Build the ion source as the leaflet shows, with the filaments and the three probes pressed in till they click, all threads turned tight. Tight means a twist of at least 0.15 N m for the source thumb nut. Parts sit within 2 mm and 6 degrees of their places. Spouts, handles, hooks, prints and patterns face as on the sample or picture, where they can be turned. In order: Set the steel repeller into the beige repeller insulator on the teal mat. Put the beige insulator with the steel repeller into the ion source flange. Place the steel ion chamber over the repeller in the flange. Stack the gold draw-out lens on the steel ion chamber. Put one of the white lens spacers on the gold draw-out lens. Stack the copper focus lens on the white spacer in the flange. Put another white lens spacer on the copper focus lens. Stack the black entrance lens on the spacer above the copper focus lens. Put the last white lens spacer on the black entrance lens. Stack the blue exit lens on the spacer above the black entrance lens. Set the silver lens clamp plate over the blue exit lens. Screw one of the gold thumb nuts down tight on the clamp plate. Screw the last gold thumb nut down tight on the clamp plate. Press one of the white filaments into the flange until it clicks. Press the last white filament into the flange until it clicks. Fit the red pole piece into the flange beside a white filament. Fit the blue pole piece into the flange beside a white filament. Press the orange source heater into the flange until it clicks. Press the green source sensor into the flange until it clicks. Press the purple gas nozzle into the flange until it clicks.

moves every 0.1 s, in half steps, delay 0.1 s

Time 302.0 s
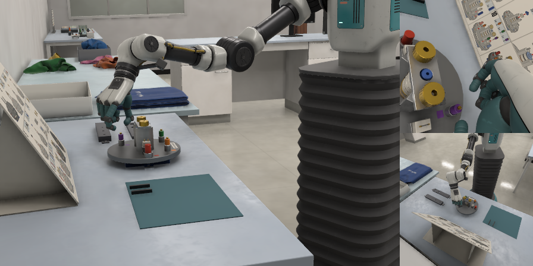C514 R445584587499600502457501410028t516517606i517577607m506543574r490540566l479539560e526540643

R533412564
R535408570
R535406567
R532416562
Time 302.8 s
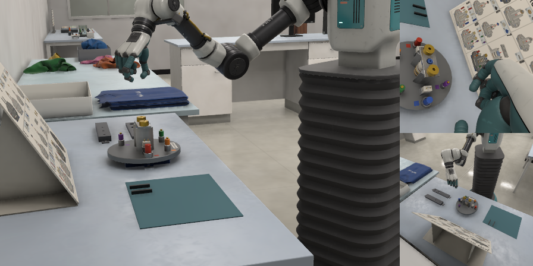C514 R455555608498600502457501410028t516517606i517577607m506543574r490540566l479539560e524548663

hold
hold
hold
hold
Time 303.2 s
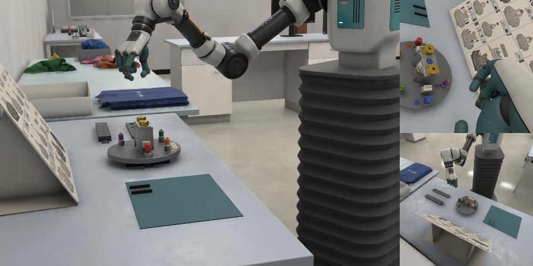C514 R456554609499600502457501410028t516517606i517577607m506543574r490540566l479539560e523547663

hold
hold
hold
hold
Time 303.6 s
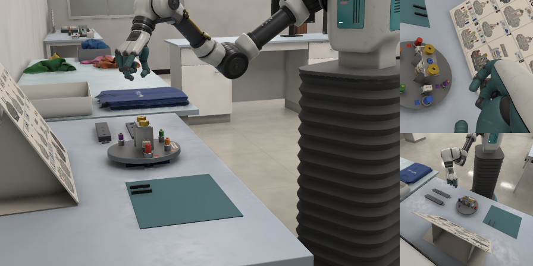C514 R456554609499600502457501410028t516517606i517577607m506543574r490540566l479539560e523547663

hold
hold
hold
hold
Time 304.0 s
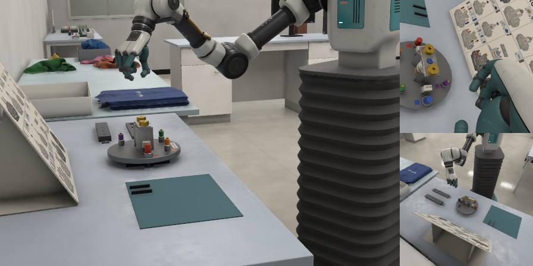C514 R455554609499600502457501410028t516517606i517577607m506543574r490540566l479539560e523547663

done
